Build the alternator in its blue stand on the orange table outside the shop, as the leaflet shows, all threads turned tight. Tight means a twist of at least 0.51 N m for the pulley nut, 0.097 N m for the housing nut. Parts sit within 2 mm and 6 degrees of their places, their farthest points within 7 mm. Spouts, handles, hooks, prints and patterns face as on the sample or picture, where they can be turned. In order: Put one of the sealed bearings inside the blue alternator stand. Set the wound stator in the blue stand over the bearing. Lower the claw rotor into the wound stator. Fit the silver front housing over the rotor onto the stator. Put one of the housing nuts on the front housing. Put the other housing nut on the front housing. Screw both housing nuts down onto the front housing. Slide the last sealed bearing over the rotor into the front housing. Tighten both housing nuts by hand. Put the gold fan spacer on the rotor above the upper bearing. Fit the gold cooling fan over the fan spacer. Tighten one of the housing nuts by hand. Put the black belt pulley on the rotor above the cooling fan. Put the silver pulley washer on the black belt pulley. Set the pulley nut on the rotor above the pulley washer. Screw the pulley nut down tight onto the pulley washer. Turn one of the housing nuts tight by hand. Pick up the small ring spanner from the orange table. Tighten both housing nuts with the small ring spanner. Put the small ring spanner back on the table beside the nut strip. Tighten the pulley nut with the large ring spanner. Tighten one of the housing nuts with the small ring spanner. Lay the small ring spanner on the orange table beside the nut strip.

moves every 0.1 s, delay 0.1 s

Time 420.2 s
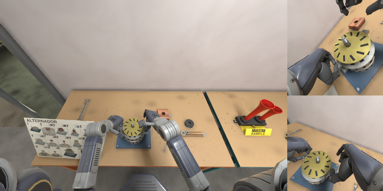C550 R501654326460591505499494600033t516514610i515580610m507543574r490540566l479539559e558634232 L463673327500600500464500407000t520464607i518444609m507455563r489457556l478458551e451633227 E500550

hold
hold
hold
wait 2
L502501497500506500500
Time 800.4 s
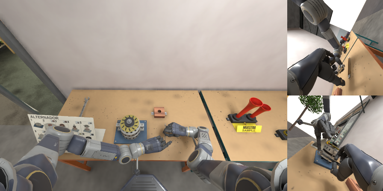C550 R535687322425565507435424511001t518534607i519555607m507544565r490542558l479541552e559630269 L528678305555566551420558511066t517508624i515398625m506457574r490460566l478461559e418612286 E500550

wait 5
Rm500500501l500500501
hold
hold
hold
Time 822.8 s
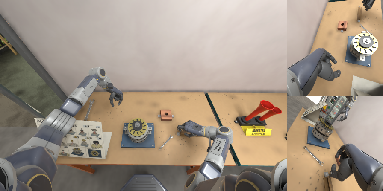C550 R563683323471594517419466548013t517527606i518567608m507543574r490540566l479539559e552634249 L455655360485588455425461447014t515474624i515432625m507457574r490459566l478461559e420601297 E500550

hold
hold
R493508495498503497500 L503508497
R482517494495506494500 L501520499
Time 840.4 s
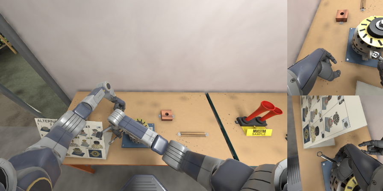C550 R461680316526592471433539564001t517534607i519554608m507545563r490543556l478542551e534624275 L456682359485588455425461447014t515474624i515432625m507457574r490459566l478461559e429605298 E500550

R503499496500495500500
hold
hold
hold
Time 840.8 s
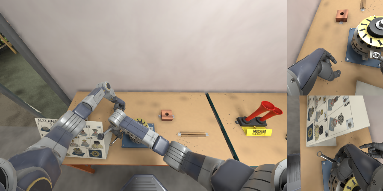C550 R462680315527592473429538559001t518534607i519554608m507545563r490543556l478542551e535624274 L457682359485588455425461447014t515474624i515432625m507457574r490459566l478461559e429605298 E500550

R500499498
R500499496
R499499494
R499499493
R499499492
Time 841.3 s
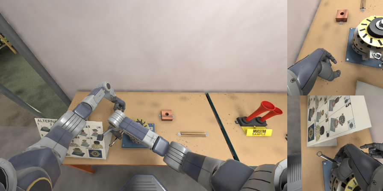C550 R461680313527592473429538559001t518534607i519554608m507545563r490543556l478542551e535624274 L457682359485588455425461447014t515474624i515432625m507457574r490459566l478461559e429605298 E500550

R498499492
R497499491
R498499491
R499499494
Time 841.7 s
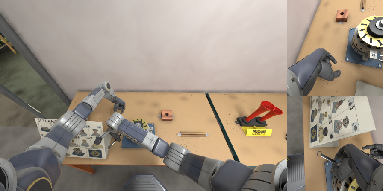C550 R460680310527592473429538559001t518534607i519554608m507545563r490543556l478542551e535625273 L457682359485588455425461447014t515474624i515432625m507457574r490459566l478461559e429605298 E500550

hold
hold
hold
R503498489501500501500
R504497479502500502500
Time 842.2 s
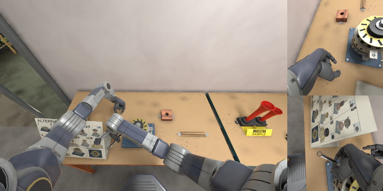C550 R460680309527592473429538559001t518534607i519554608m507545563r490543556l478542551e535625273 L457682359485588455425461447014t515474624i515432625m507457574r490459566l478461559e429605298 E500550

R505497474502500502500
R506497474502499502500
R508498475502499502500
R512498477503500502500
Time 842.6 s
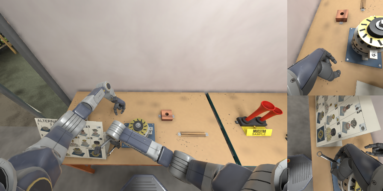C550 R461679300525594476427534560001t518534607i519554608m507545563r490543556l478542551e540629266 L457682359485588455425461447014t515474624i515432625m507457574r490459566l478461559e429605298 E500550

R519498480503500502500
R527499484502499502500
R532500489502499502500
R535500493502499502500
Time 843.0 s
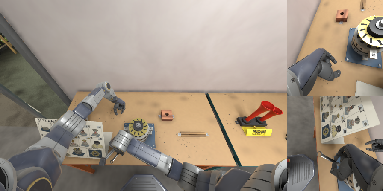C550 R469678291522596480426529560001t518534607i519554608m507545563r490543556l478542551e548633255 L457682359485588455425461447014t515474624i515432625m507457574r490459566l478461559e429605298 E500550

R536500496503499502500
R535500496
R535501497502500501500
R535501498502500502500
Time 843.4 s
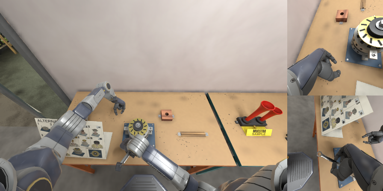C550 R483678290519597484424525560001t518534607i519554608m507545563r490543556l478542551e557635240 L456682359485588455425461447014t515474624i515432625m507457574r490459566l478461559e429605298 E500550

R535502499502499502500
R534502501502499501500
R534503503501498500500
R534504505501498500500
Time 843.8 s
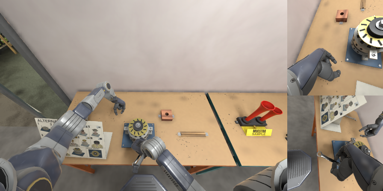C550 R498679290516598487423521561001t518534607i519554608m507545563r490543556l478542551e561632225 L456682359485588455425461447014t515474624i515432625m507457574r490459566l478461559e429605298 E500550

R533505507501498500500
R533505507500498500500
R533505507500497500500
R533505508 L501497499
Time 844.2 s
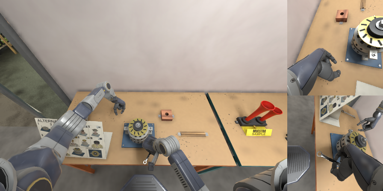C550 R513681293516598488421520558001t518534607i519554608m507545563r490543556l478542551e561631218 L456682359485588455425461447014t515474624i515432625m507457574r490459566l478461559e429605298 E500550

R532507509500498500500 L501487499502501502500
R531509511500498500500 L502477498504502503500
R528511513501497500500 L510474498505503504500
R525513513 L520475498506504505500
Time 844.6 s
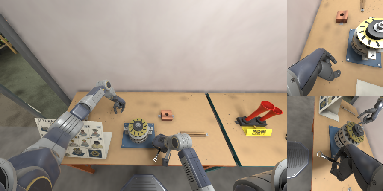C550 R527684298516598489419520556001t518534607i519554608m507545563r490543556l478542551e558630217 L457677359483589458425461447014t515474624i515432625m507457574r490459566l478461559e425606296 E500550

R522514515500498501500 L528482500506504505500
R521516516500498501500 L531490501505503504500
R520517517501498500500 L533494501504503504500
R520518517501498500500 L533495501504503503500
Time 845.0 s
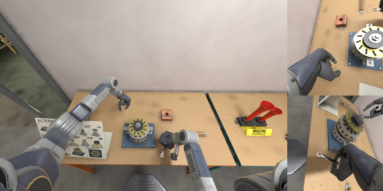C550 R537691305515598489417519553001t518534607i519554608m507545563r490543556l478542551e556632223 L467669360474591467425460448014t515474624i515432625m507457574r490459566l478461559e426606297 E500550

R519517517501498500500 L533495501504502503500
R519517516501498500500 L531495501505502503500
R518517515500498500500 L526495500504502503500
R515516514500498500500 L521496500503502502500
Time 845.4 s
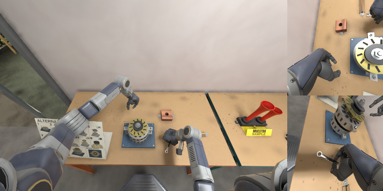C550 R545699312516598491416518550001t518534607i519554608m507545563r490543556l478542551e553634231 L481667361468591474425459448014t515474624i515432625m507457574r490459566l478461559e432604300 E500550

R510513509 L512498500
R505511504t501508495i501497499
R502510501
R500509499501500500500
